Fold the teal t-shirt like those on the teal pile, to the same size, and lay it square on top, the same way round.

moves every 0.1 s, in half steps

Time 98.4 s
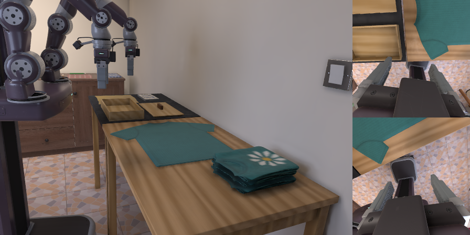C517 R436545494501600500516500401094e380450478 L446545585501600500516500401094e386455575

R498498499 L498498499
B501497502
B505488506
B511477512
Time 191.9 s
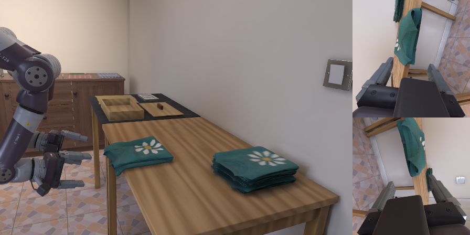C517 R434607449579523557523403509086e405529429 L420607485596524515477597491086e390531476

R530508532505500483505 L532508527508500482505
R528508527506500485500 L530506521507500483500
R526506522506500485503 L527506518506500485503
R521504517505500487500 L523504512505500487500
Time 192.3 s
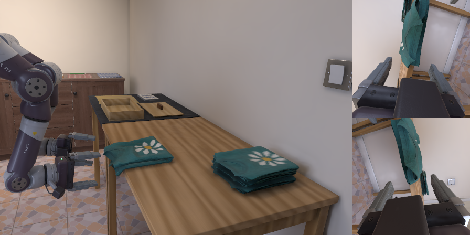C517 R441609456581510558510401504094e403537430 L427609490598510516490599496094e388538482

R518504514505500489500 L518504510502500490500
R510502507
L502498501501500498500
hold
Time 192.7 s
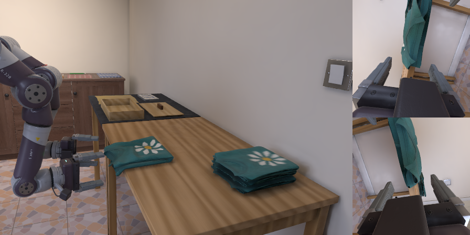C517 R443610458581505558505400502094e403540429 L429610491599505516495600498094e387540484

hold
hold
hold
R517498507502500496500 L516500504501500498500
R535498515503500493500 L530500511502500494500
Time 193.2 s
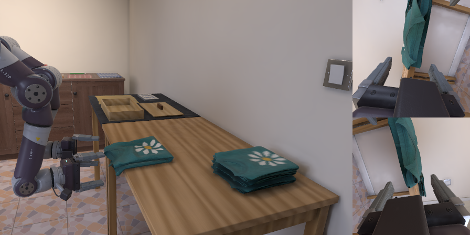C517 R445610458582504558504400501094e403540429 L431610492599505516496600498094e387541484

R541498515503500493500 L535498515503500493500
R539498516501500492500 L535498515504500491500
R535496515501500492500 L533498514503500493500
R532496511502500494500 L529498512502500494500
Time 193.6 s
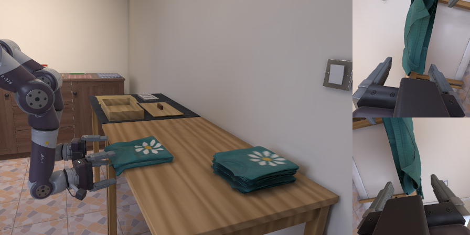C517 R454610462582498558498400499094e405543427 L439610495599498516502600501094e387543486

R528496512502500494500 L528496512502500494500
R522494509502500496500 L526496511502500494500
R516494504502500496500 L518494508
R507492503 L508494501501500498500
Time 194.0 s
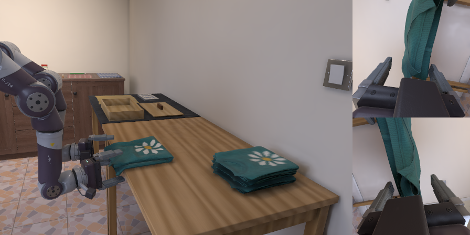C517 R459609464581494558494400497094e406545426 L445610498598494516506600502094e386545488

R500490500 L501490498
R494486498 L494486498
R493488497 L493484497
R494488498 L491486496
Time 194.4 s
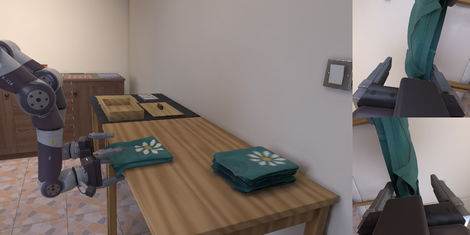C517 R459607464581494558494400498094e406543427 L445607497598494516506600503094e387543488

R493490497 L489488495
R493492497 L489490495
R494494498 L493494497
L496496498
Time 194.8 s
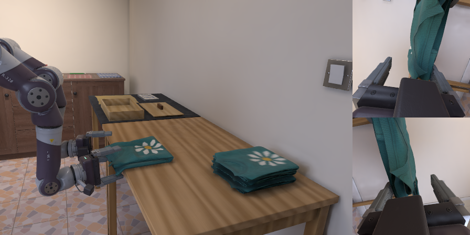C517 R458606463581494558494400498094e406541427 L443606497598494516506600502094e387541487

hold
hold
R496498498500500500492 L496498498500500500492
R493498497500500500470 L494498498500500500470
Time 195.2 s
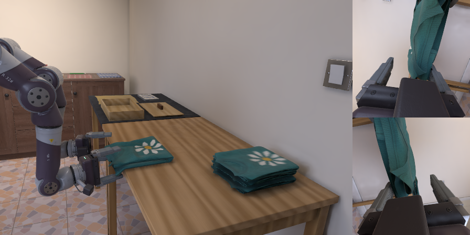C517 R457606463581494558494400498076e406541427 L442606496598494516506600502071e387541487

L494498498
R496500498499500502476 L494500498498500504476
R498504499498500504500 L496504498
R498506499498500506480 L498506499498500504480
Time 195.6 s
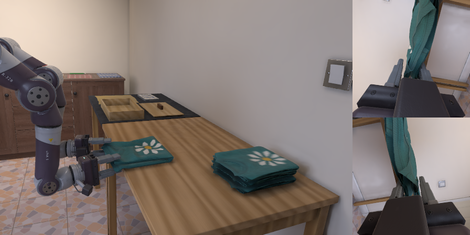C517 R457606463582496558496400498025e406541427 L442606496599496516504600502025e387540487

R498506499 L499506502498500504500
R498506499498500504490 L499504502498500504490
R500504500498500506490 L500504500498500504490
R500502500498500504495 L501502498498500504495
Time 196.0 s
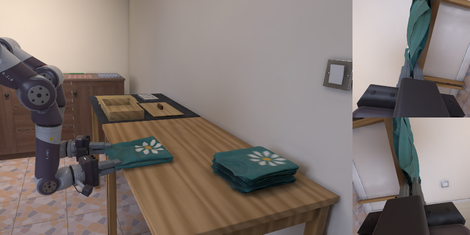C517 R457608463582500558499400500010e406540427 L442608496599499516501600500011e388540487

R498500499499500502495 L498500499498500504495
L498500499499500502495
hold
hold
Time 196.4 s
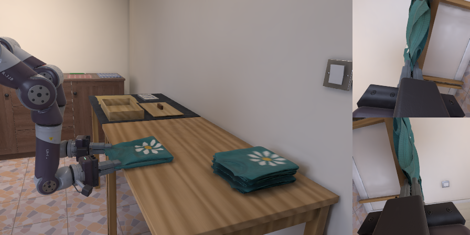C517 R457608463582500558500400500008e407540427 L442608496599500516500600500008e388540487

hold
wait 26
R500488500499500502500 L498486499499500502500
R500476500498500506500 L498476499498500506500
R498470499497500507500 L498470499497500507500
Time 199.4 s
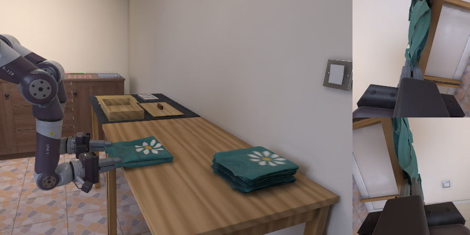C517 R457606463582503558502400501008e407536428 L442606496599502516498600499008e389536487

R498468499498500506500 L500468500497500507500
R500464500500500506500 L500464500497500507500
R502462501499500508500 L500462500497500507500
R502460501496500509500 L502460501497500507500
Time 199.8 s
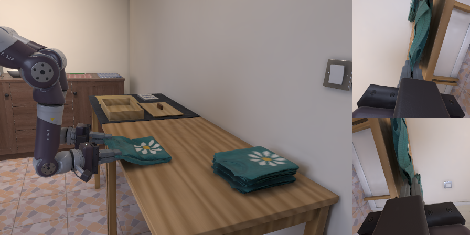C517 R457598463581508558508400503008e409525429 L442598496598509516492600496008e391525488

R504458502496500509500 L504456502496500509500
R509456504496500509500 L509454504496500509500
R517454507496500509500 L515454506496500509500
R522452509496500509500 L520452509496500509500
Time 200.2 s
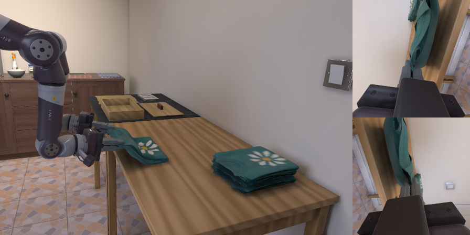C517 R460588464580517557516402507007e410512429 L445587498597517516484598493008e392511489

R524452510496500509500 L525452508496500509500
R526452511496500509500 L527452509496500509500
R528452512496500509500 L526452511496500509500
R529456512496500509500 L529452512496500509500
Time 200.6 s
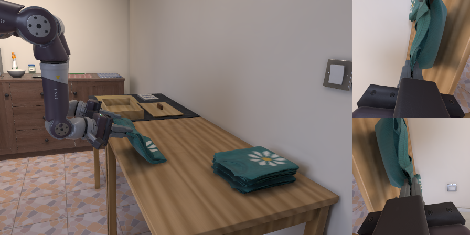C517 R466578467579525557523403510007e410498427 L451577500596524515477597490008e390497490

R533456514497500507500 L533452514496500509500
R533454514497500507500 L535454515497500507500
R533454514497500507500 L535456515497500507500
R534454512497500507500 L531454513497500507500
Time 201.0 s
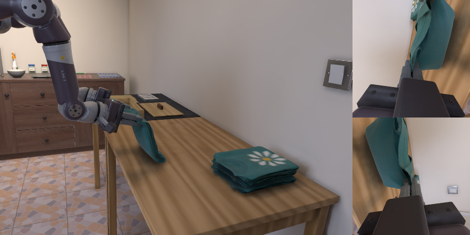C517 R474568470577530556528405512007e410487425 L459568504594530514472595488008e387485491

R532454511497500507500 L529452512497500507500
R528456512500500506500 L528456510500500506500
R526456511500500504500 L526458511500500506500
R527458509498500504500 L526456511
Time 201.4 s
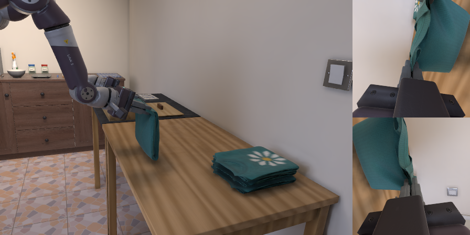C517 R481558473576534556532406513007e409479423 L466558506593534514467594487008e384476491

R522458509498500504500 L522456509498500504500
R517458507498500504500 L517456507498500504500
R513456505498500504500 L511458505498500504500
R509458504 L510458502
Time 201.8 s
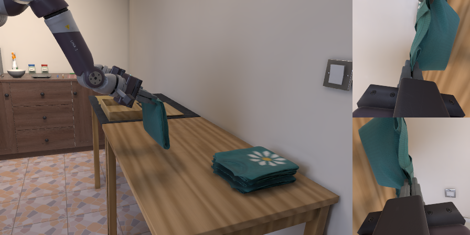C517 R484551474575536555535407514007e407473422 L469550508592537514465593486008e381470491

R509460504499500502500 L510460502499500502500
R506464502 L506462502
R504464502499500502500 L504464502499500502500
R502466501 L502466501
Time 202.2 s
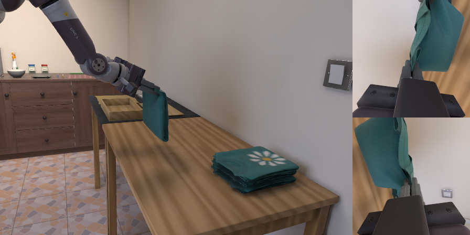C517 R486542475574538555536408515007e405468420 L472541508592538513464592485008e377465490

R500472500 L500470500499500502500
R500482500 L500482500
hold
hold
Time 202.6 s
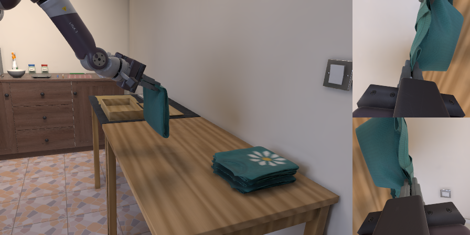C517 R487539475574538555536408515007e404466419 L472538509591538513463592485008e376463490

R498498499
hold
hold
L494498498
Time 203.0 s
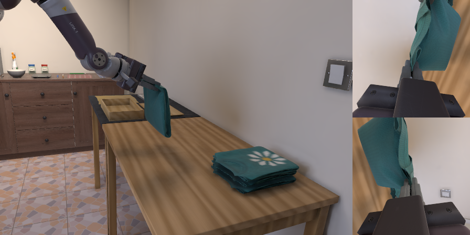C517 R487539475574538555536408515007e404466419 L472538509591538513464592485008e376463490

R498496499
hold
hold
hold
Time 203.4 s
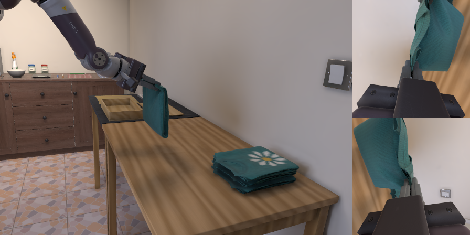C517 R487539475574538555536408515007e404466419 L472539508591538513463592485008e376463490

hold
hold
hold
hold
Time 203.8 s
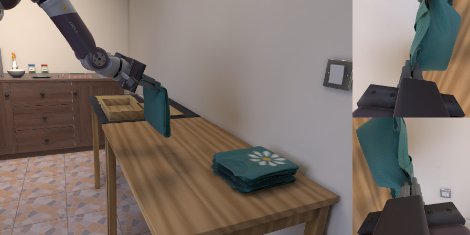C517 R487539475574538555536408515007e404466419 L472539508591538513463592485008e376463490

hold
hold
hold
hold
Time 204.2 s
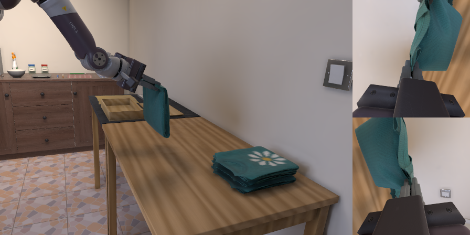C517 R487539475574538555536408515007e404466419 L472539508591538513463592485008e376463490

hold
hold
hold
B504497500
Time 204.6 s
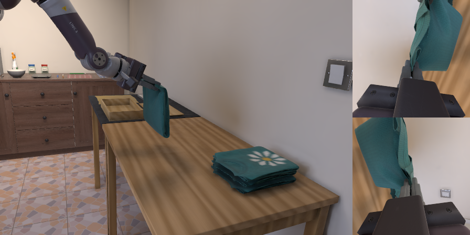C517 R487539475574538555536408515007e404466419 L472539508591538513464592485008e376463490

B510491500
B517485500
B524479500
B530473500
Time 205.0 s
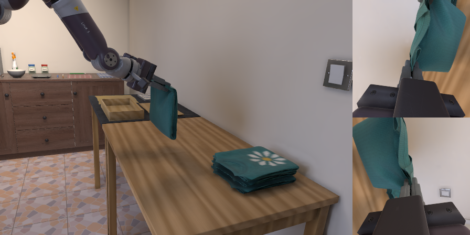C517 R495539473574538555536408515007e413466416 L480538506591538513464592485008e385463487

B535468500
B540464500
B545461500
B548458500
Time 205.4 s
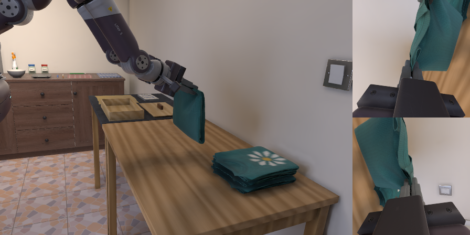C517 R521539463574538555536408515007e435466408 L506538496591538513464592485008e407463479

B549456499
B550455499
B551455500
L496496498 B550456500
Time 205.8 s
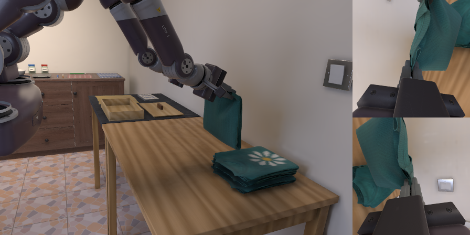C517 R549539453574538555536408515007e463466398 L534539486591538513463592485008e435463469

B548458500
B544461500
B540464500
B536468500
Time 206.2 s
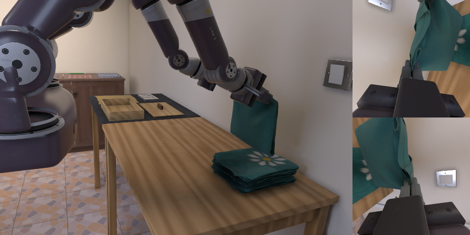C517 R574539444574538555536408514007e487466389 L558539477591539513463592485008e460463460

B531473500
B524479500
B517485500
B511490500
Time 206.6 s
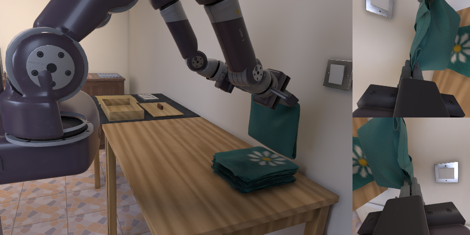C517 R586539440574538555536408515007e501466384 L571539473591539513463592485008e473462455

hold
hold
hold
hold
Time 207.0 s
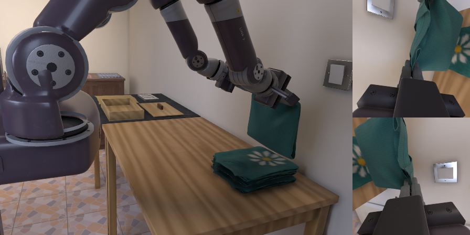C517 R586539440574538555536408515007e503466384 L571538473591538513464592485008e475462455

hold
hold
hold
hold
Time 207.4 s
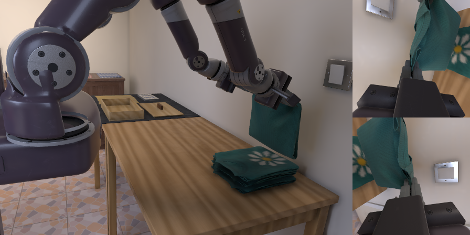C517 R586539440574538555536408515007e503466384 L571539473591538513463592485008e475463455

hold
hold
hold
hold
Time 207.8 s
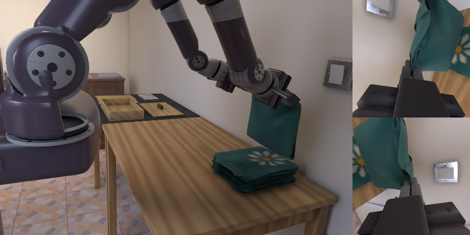C517 R586539440574538555536408515007e503466384 L571539473591538513463592485008e475463455

hold
hold
hold
L498498499
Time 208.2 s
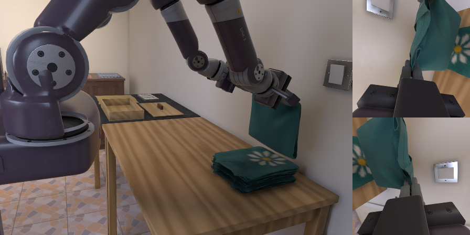C517 R586539440574538555536408515007e503466384 L571539473591538513463592485008e475463455

R500498500 L500498500
R507498505 L507498505
R512500507 L512500507
R518502510501500498500 L517502511501500498500
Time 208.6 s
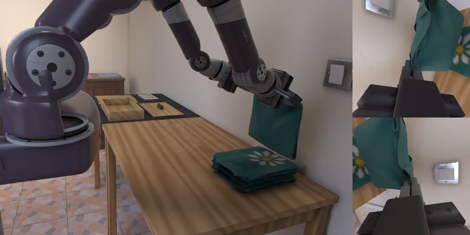C517 R588539441574538555536408514007e504467384 L573539474591538513464592485008e476464455

R521504511 L521502513
R522508514501500498500 L522506514501500498500
R522510514 L524508515
R522512514501502498500 L522512514502500496500
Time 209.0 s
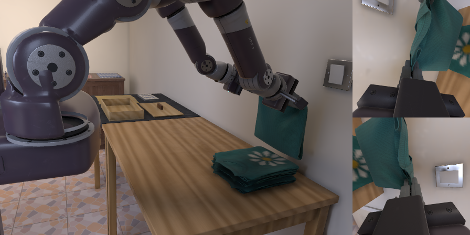C517 R594541445575536555535407514007e507472386 L579541478592537513465593486008e479469457

R521514511502502496500 L521514513
R519516510 L519516510502502496500
R518518510502500496500 L516518509
R514522508 L514524508501500498500
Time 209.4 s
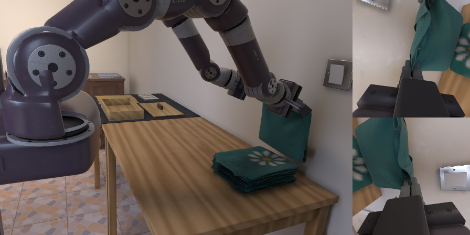C517 R599546448576534555533406513007e510479389 L584545481593535513467594487008e482475459

R511526505502500496500 L512526507500498496500
R509526504 L508526506
R507524503501500498500 L506524502501500498500
R504518502 L504518502
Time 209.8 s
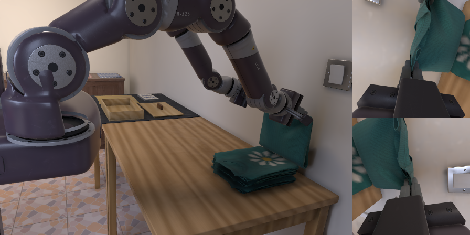C517 R602552449576533555531406513007e513486390 L586552482593533513469594487008e485482460

R500514500 L502512501501500498500
hold
hold
hold
hold
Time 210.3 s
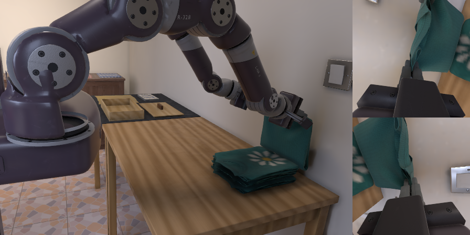C517 R602553449577533556531406512007e514488390 L587553482594532514470594487008e486484461

L498498499
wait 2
R496498498501500498500 L496498498
R491504496 L491504496
R483510493 L483510493501500498500
